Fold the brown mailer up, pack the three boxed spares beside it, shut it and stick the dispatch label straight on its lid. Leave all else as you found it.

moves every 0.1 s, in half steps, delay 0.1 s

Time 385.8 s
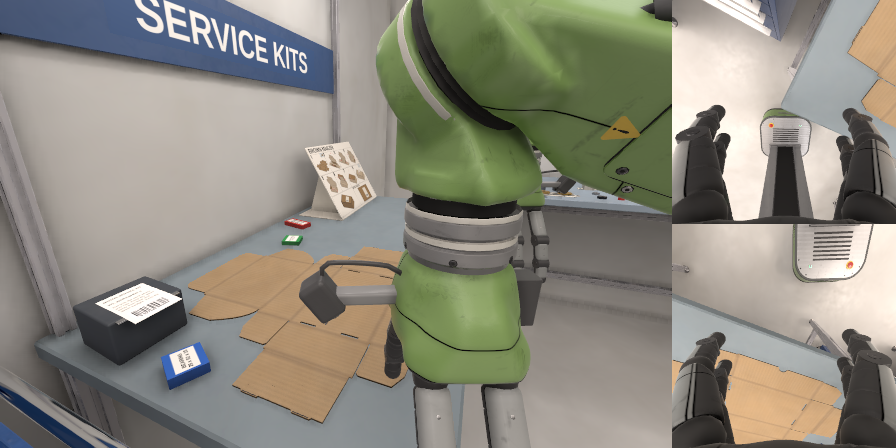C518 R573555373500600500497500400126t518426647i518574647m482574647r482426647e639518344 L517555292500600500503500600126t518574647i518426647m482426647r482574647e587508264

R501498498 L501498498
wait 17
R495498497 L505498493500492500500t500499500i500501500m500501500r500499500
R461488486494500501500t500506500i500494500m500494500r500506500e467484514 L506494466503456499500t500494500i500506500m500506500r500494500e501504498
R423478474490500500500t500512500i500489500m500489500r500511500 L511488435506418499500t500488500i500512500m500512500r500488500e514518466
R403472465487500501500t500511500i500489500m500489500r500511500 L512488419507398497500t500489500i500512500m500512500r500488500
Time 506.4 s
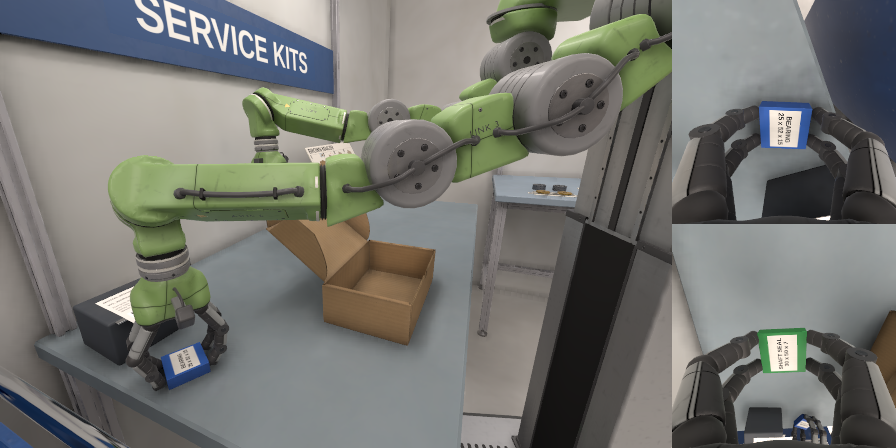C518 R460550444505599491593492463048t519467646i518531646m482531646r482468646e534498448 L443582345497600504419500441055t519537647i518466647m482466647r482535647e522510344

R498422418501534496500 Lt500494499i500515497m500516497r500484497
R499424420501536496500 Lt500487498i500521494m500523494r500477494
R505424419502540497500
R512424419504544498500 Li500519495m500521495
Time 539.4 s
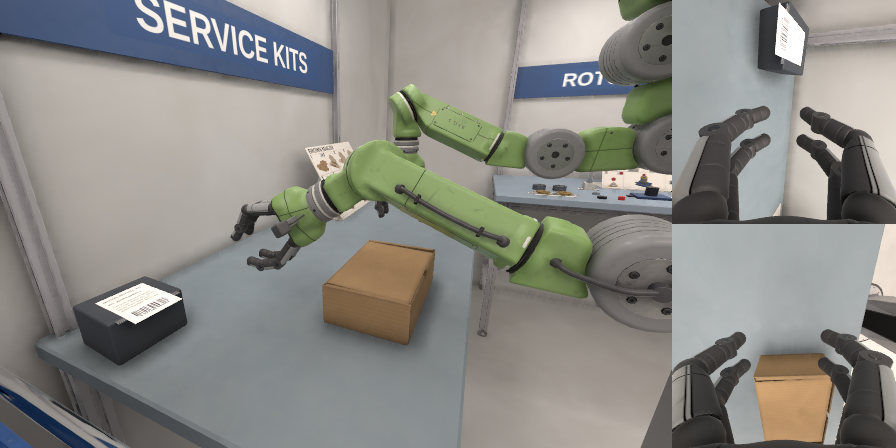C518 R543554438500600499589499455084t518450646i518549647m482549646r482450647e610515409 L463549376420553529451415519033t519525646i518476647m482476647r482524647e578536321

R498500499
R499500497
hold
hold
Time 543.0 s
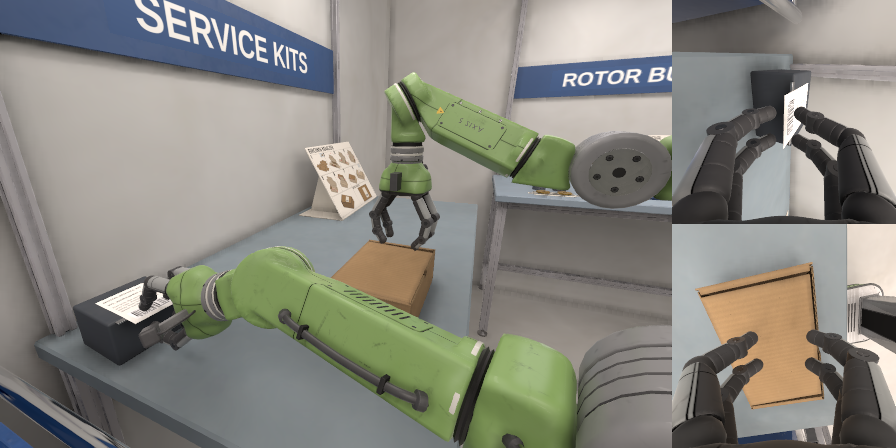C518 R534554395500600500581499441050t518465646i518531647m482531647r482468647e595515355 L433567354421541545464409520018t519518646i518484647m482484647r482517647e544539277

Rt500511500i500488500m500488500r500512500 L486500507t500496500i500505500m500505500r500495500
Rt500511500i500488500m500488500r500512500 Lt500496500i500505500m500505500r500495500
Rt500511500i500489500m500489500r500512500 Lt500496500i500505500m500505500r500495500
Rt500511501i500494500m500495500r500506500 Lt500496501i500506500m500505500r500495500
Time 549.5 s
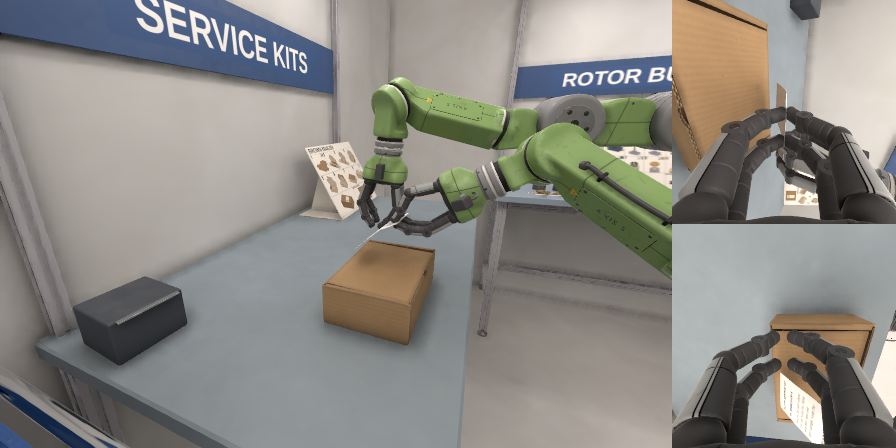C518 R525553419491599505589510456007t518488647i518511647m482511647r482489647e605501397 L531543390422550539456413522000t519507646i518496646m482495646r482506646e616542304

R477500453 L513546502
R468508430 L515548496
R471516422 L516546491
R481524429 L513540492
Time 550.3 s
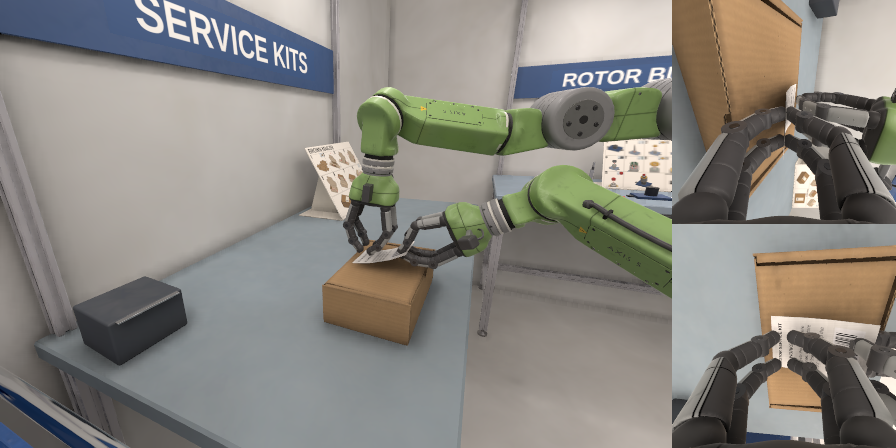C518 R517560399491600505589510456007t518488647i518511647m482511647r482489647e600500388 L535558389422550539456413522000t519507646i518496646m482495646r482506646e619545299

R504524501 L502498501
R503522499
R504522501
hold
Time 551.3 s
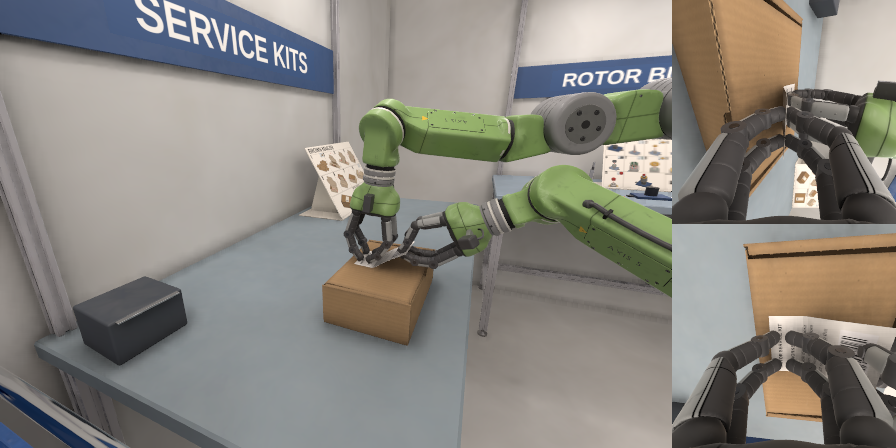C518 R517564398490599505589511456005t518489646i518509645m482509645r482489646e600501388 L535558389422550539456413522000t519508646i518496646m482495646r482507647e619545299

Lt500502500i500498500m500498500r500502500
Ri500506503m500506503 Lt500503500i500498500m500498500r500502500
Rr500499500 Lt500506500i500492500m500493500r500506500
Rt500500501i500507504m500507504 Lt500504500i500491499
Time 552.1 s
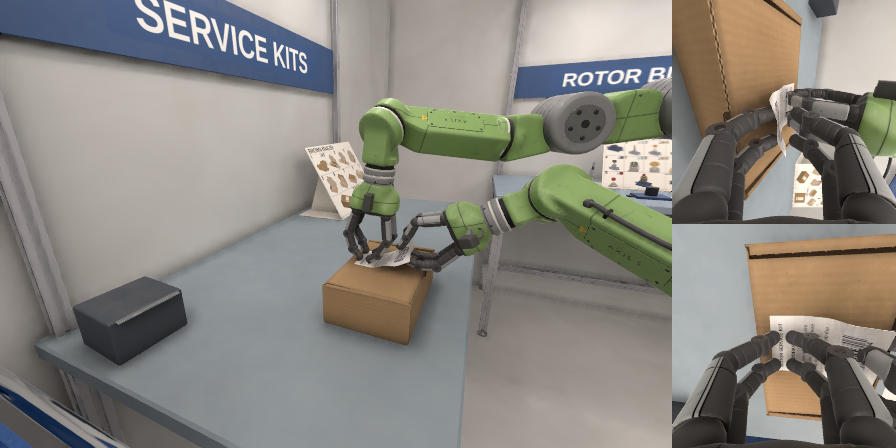C518 R517564398490599505589511456005t518489647i518510646m482510646r482488647e600501388 L536558390422549539456413522015t519514646i518483646m482486646r482514647e619545299

Ri500508503m500508503 Li500499500
L504500498i500501500
L507500497i500502500
Ri500508504m500508504 L507500497t500501501i500503500
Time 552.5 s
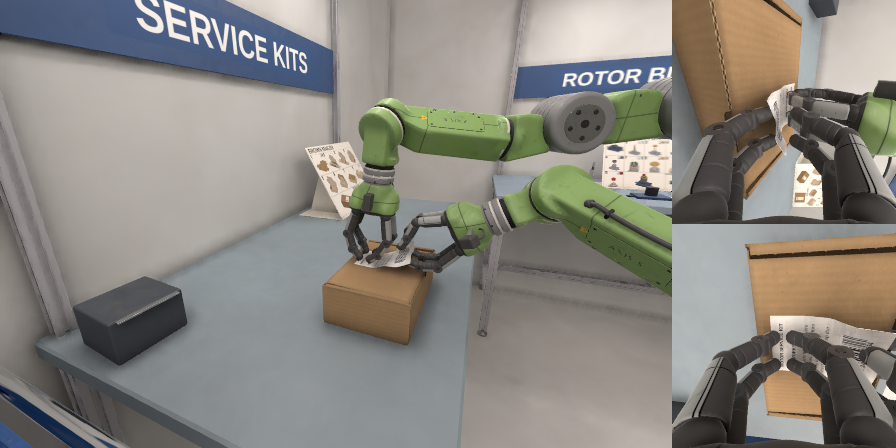C518 R517564398490599505589511456006t518489647i518510646m482510646r482488647e599501388 L536558389422549539456413522017t519514646i518481647m482485646r482515647e619545299

L508498496i500504499
Ri500508504m500508504 L508498496i500504499
Rm500508503 L508500496i500504499
L508500496i500504499
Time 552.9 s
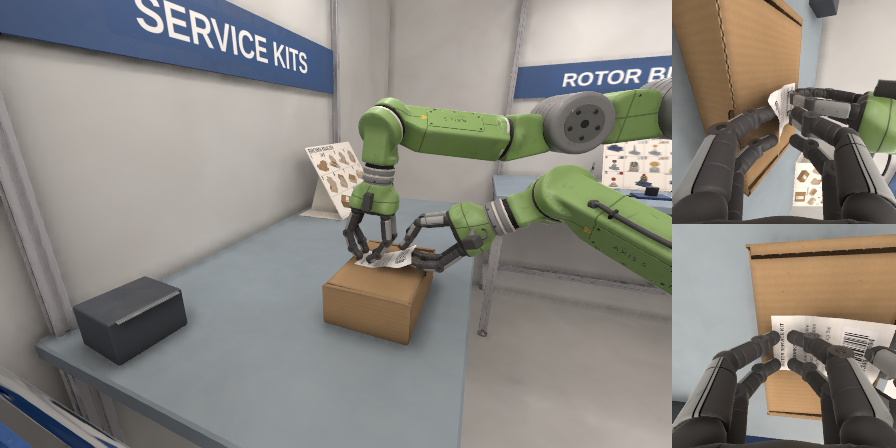C518 R517563398490599505589511456007t518489647i518511647m482511647r482488647e600501388 L537558389422549539456413522016t519515647i518483648m482485646r482515647e620545298

L509498494i500504498
L511498495i500504498
Ri500507503 L511498495i500505497
L511498495
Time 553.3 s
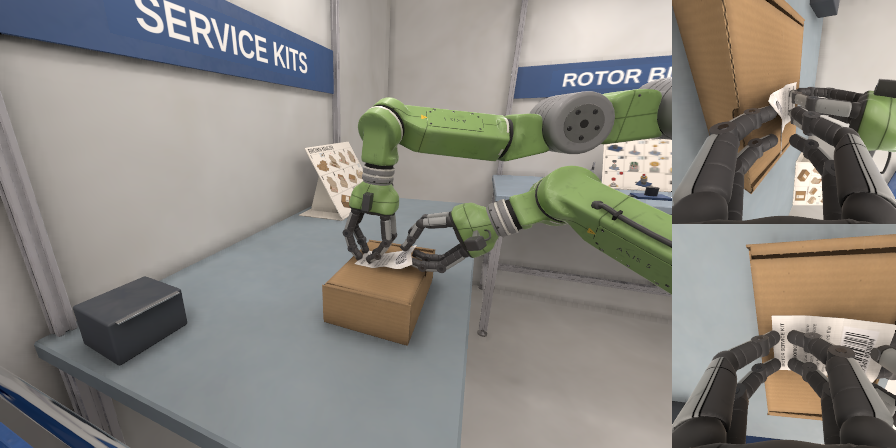C518 R517563398490599505589511456007t518489647i518512647m482512647r482488647e599501388 L538558389422549539456413522015t519515647i518484648m482485646r482515647e620545297

L510498492
L510498492i500504497
L512498493i500504497
Ri500506502m500506502 L512498493
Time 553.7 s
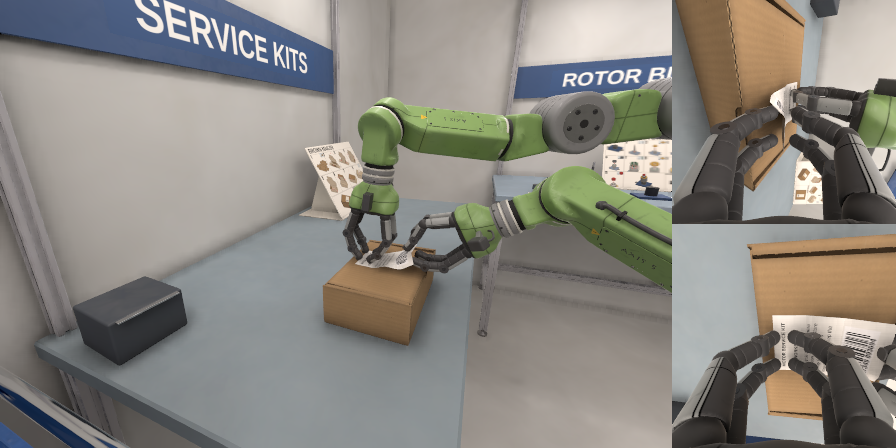C518 R517563398490599505589511456008t518489647i518512647m482512647r482488647e599501388 L539558388422549540456413522013t519515647i518486647m482485646r482515647e621545296

L510498492i500503497
Rm500505502 Li500498501
Rm500506503
Li500497502
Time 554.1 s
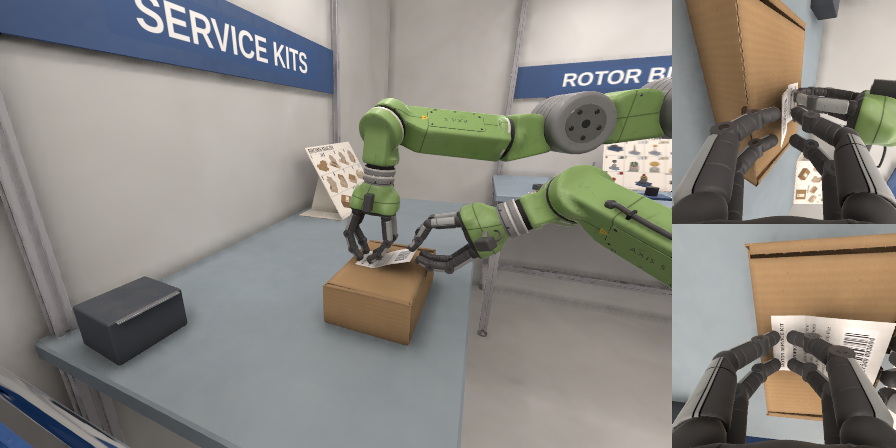C518 R517564398490599505589511456006t518489647i518511646m482511646r482488647e599501388 L541558387422549539456413522011t519515647i518488645m482485646r482515647e621545295

L501500503
hold
R506520502 L516492491499500497500t500505499i500494500m500495500r500505499
R504518501501502498500 L544480474497502493500t500510500i500489500m500489500r500511500
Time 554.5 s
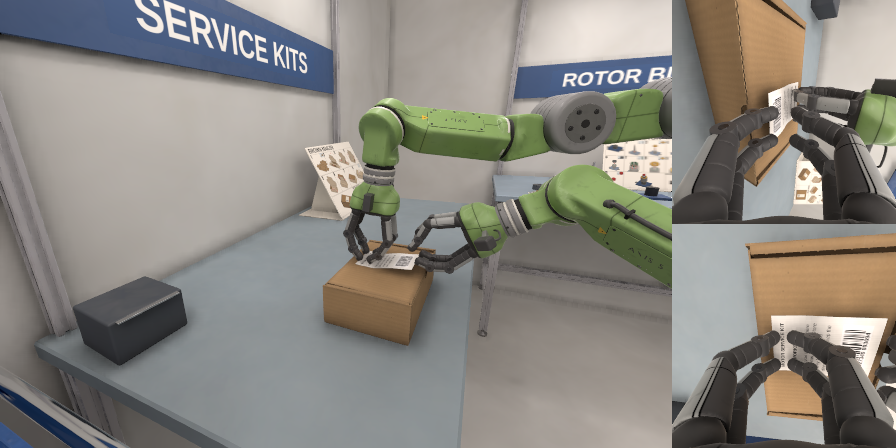C518 R517564398490599505589511456007t518489647i518511646m482511646r482488647e599501388 L541558387422550539456413522013t519515647i518486647m482485646r482515647e621545295

R515516496i500507503 L554474460494502491500t500515500i500484500m500484500r500516500
R532516485 L543472447492500487500t500517500i500482500m500482500r500518500
R546516478 L521474437491500484500t500517500i500482500m500483500r500517500
R553516476i500508504m500508504 L500476425491500482500i500488500m500488500
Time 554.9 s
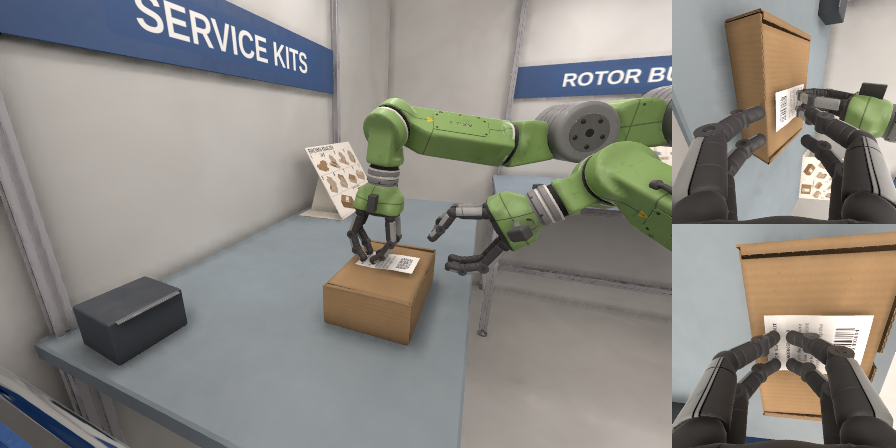C518 R520564397490599505589511455006t518489647i518510646m482510646r482488647e602504387 L550553377427557538449418526048t519533647i518468647m482468646r482532647e624542288

R553514476 L486476421491500482500
R553516476i500510504m500510504 L479476418491500482500
R551516479 L482482437490498486500
R549514478i500510503m500510503 L491492470495498494500
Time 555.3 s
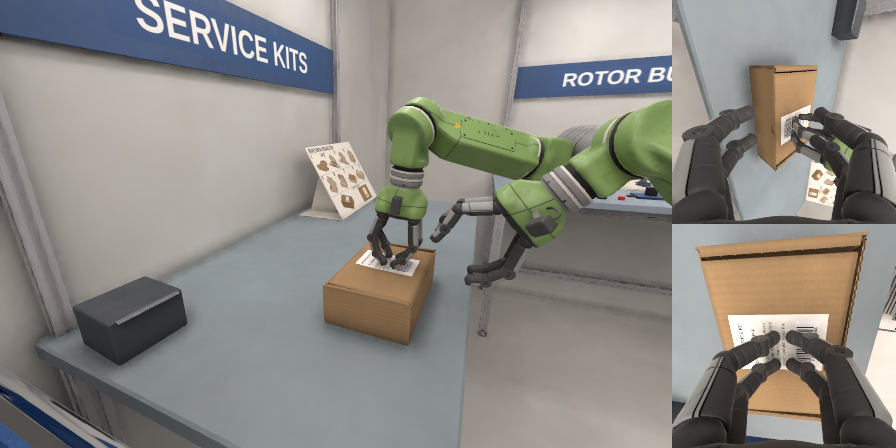C518 R530564392489599506589512455005t518489647i518510647m482510647r482488647e611514384 L547548360436569534439427531066t519541647i518460647m482459646r482540647e630538284

R538514483m500510503
R523514491m500510503 L502500501
Rm500510503
Ri500510503m500511503
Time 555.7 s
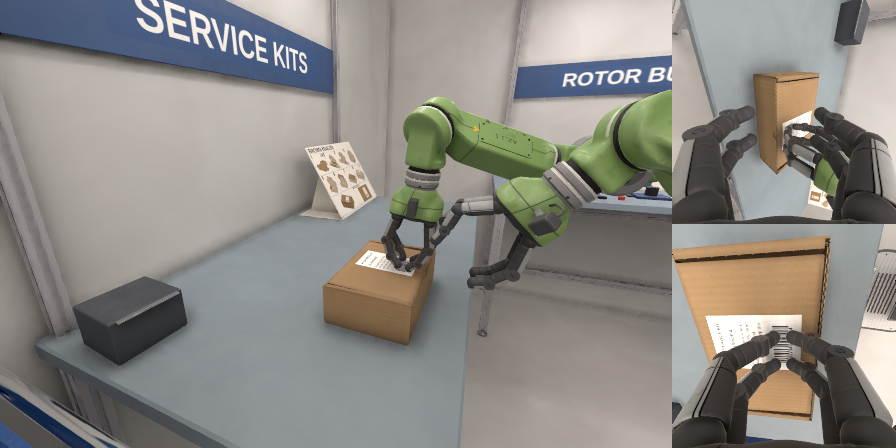C518 R535564389490599505589512455006t518489647i518511647m482510647r482488647e616518383 L547548358437570533438429532066t519541647i518459647m482459646r482540647e631537285

hold
R512492501t500495500i500516503m500516503r500496500
R517454507t500490500i500523502m500523502r500490500
R526432530t500485500i500522499m500522499r500485500
R540438559t500483500i500512498m500512498r500482500
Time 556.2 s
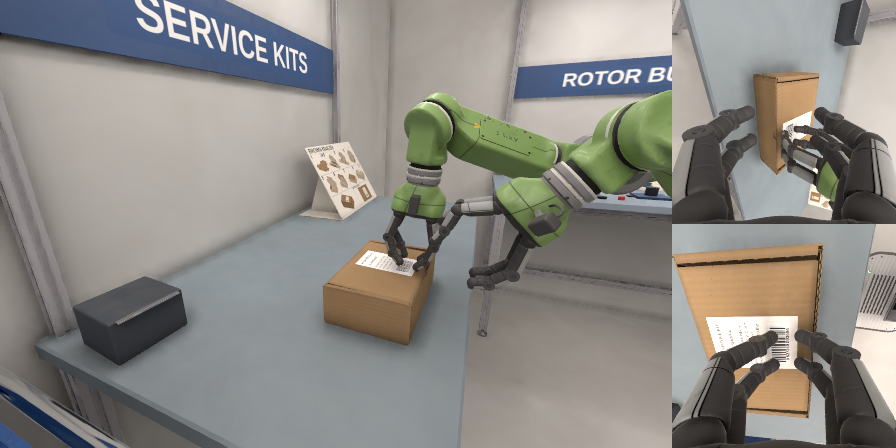C518 R536560390491599505589511455024t518484647i518524649m482524649r482485647e617516383 L547548358437570533438429532066t519541647i518459647m482459646r482540647e631537284

R550456583t500482500i500509498m500509498r500481500
R554466595t500485500i500507499m500507499r500484500
R556472599
R556474599
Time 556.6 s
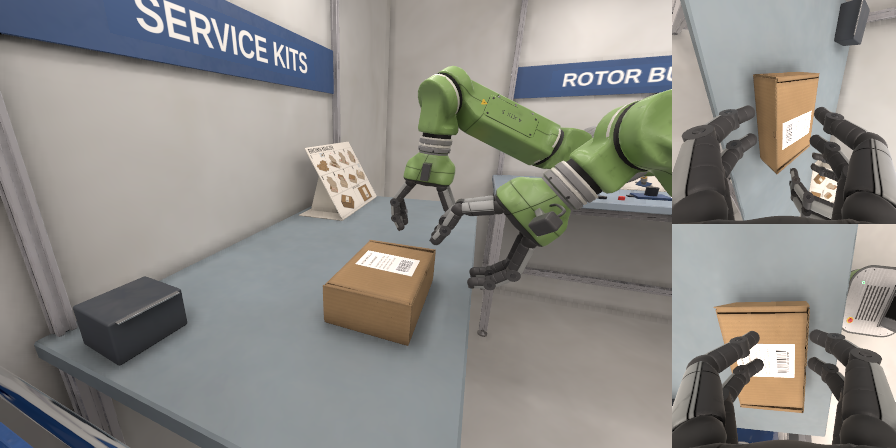C518 R545550405490599505589511455059t518463647i518538647m482538647r482464647e623514389 L547548358437570533438429532066t519541647i518459647m482459646r482540647e631537284

R556472596
R556472596
R544478574
R523490537
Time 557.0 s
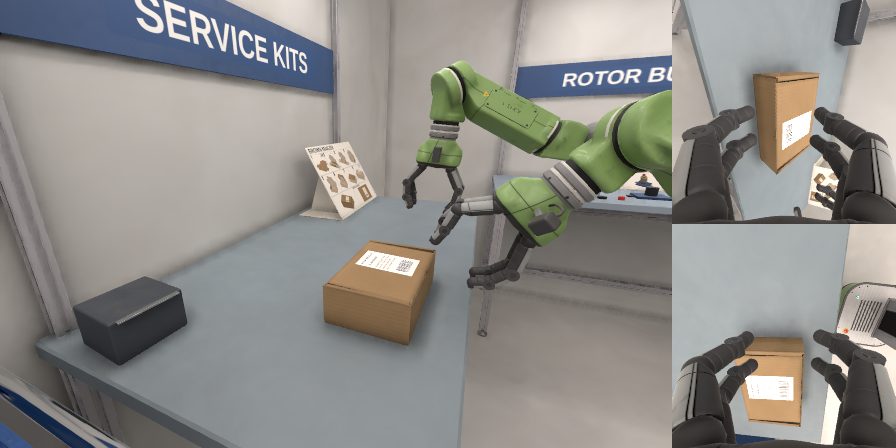C518 R556544426490599505589511455066t518459647i518541647m482541647r482459647e629511397 L547548358437570533438429532066t519541647i518459647m482459646r482540647e631537284

hold
R501498498
hold
hold
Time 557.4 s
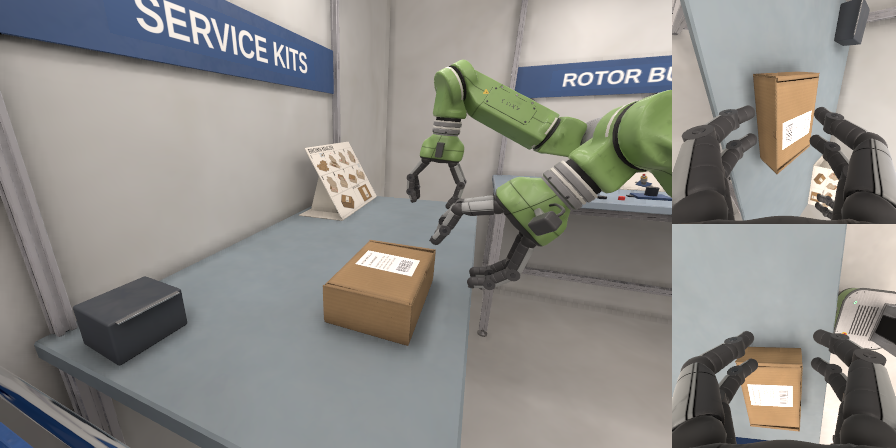C518 R559543431491599505589510455066t518459647i518541647m482541647r482459647e630510399 L547548359437570532438429532066t519541647i518459647m482459646r482540647e631537284

L503498499
hold
hold
hold
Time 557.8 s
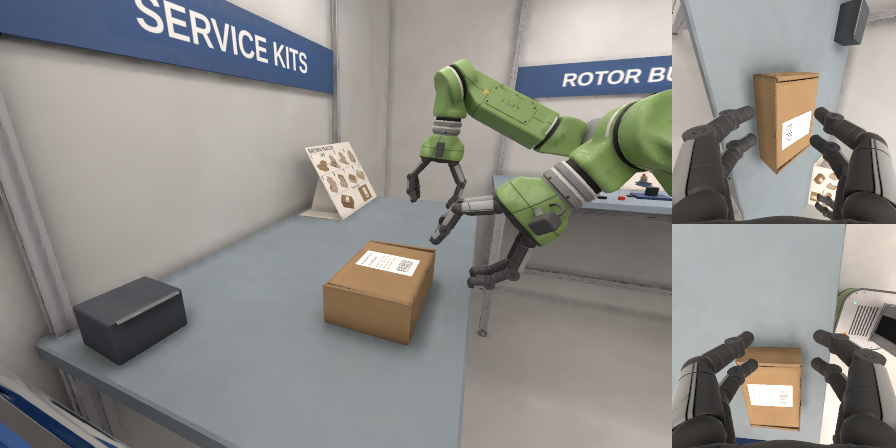C518 R559543431491599505589510455066t518459647i518541647m482541647r482459647e630510399 L547548359437570532438429532066t519541647i518459647m482459646r482540647e631537284

hold
hold
hold
hold
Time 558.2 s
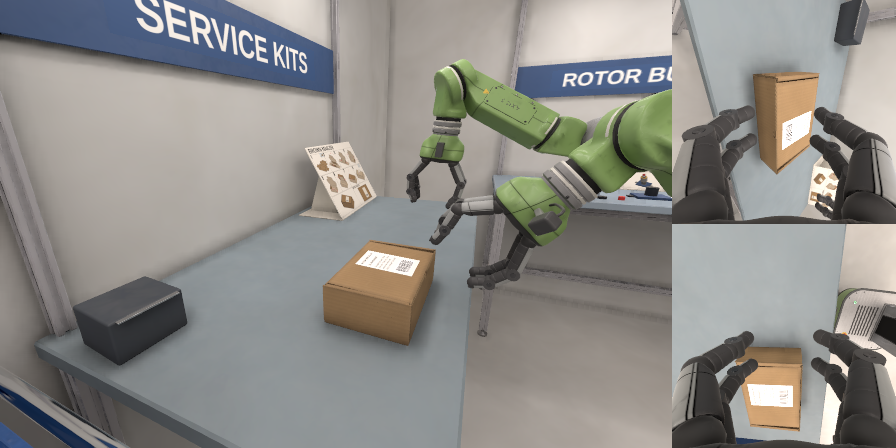C518 R559543431491599505589510455066t518459647i518541647m482541647r482459647e630510399 L547548358437570532438429532066t519541647i518459647m482459646r482540647e631537284

hold
hold
hold
hold
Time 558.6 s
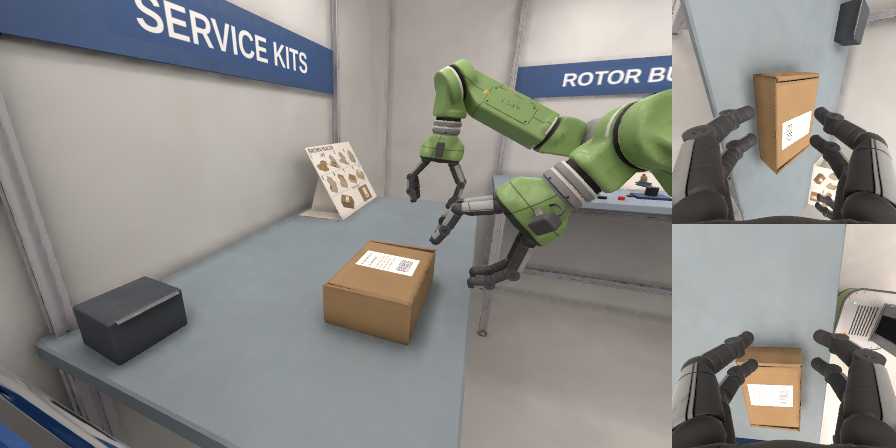C518 R559543431491599505589510455066t518459647i518541647m482541647r482459647e630510399 L547548358437570532438429532066t519541647i518459647m482459646r482540647e631537284

done
